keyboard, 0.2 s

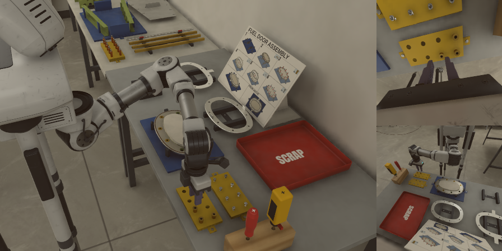R 29 866 742, 0 100 1, 41 0 -91, 29. Base. Camera 1788, 1 62 79, 100 -1 0

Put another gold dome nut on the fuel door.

> f7 s5
